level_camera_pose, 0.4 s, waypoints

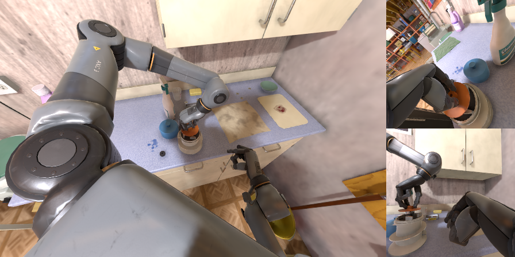R 161 504 242, -56 55 62, 30 -57 77, 0, tips 24 44 80, 23 47 124, 6 44 75, -13 40 67. L -22 484 367, 0 100 0, 98 0 17, 15, tips 16 -25 124, 24 -55 125, 6 -57 125, -14 -43 56. Base. Head 30 54. Camera 645, 0 81 59, 100 0 0
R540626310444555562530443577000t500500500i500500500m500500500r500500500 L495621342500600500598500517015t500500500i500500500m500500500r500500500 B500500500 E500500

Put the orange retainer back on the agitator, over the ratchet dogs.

Rm500499500r500499500 L494624342500600500598500517000t503485497i499508497m500507497
